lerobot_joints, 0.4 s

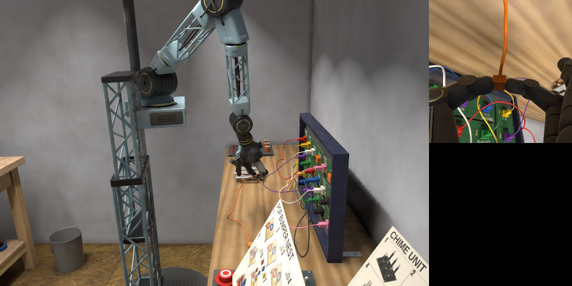R joints 49 48 14 137 -44 -11 -112, 464 -182 185, 26 20 -94, -44 89 7, 14, tips 0 -21 157, 30 95 176, 0 16 159, -30 94 176. Torso joints 811. Base. Camera 187 -1568 753, 7 96 -28, 100 -9 -5
{"j1.pos": 49.3, "j2.pos": 48.4, "j3.pos": 14.4, "j4.pos": 136.5, "j5.pos": -43.9, "j6.pos": -11.4, "j7.pos": -112.0, "grip.pos": 9, "thumb_x.pos": 0.0, "thumb_y.pos": -21.1, "thumb_z.pos": 157.5, "index_x.pos": 30.3, "index_y.pos": 94.8, "index_z.pos": 176.4, "middle_x.pos": 0.0, "middle_y.pos": 16.1, "middle_z.pos": 159.3, "ring_x.pos": -30.3, "ring_y.pos": 94.4, "ring_z.pos": 176.0, "t1.pos": 810.6, "forward.pos": 0.0, "left.pos": 0.0, "turn_left.pos": 0.0}

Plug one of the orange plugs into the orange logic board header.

{"j1.pos": 53.9, "j2.pos": 39.7, "j3.pos": 17.4, "j4.pos": 139.4, "j5.pos": -32.8, "j6.pos": -13.0, "j7.pos": -98.6, "grip.pos": 0, "thumb_x.pos": 0.0, "thumb_y.pos": -11.5, "thumb_z.pos": 152.4, "index_x.pos": 30.3, "index_y.pos": 94.5, "index_z.pos": 176.6, "middle_x.pos": 0.0, "middle_y.pos": 1.5, "middle_z.pos": 151.5, "ring_x.pos": -30.3, "ring_y.pos": 94.5, "ring_z.pos": 175.9, "t1.pos": 810.5, "forward.pos": 0.1, "left.pos": 0.0, "turn_left.pos": 0.0}
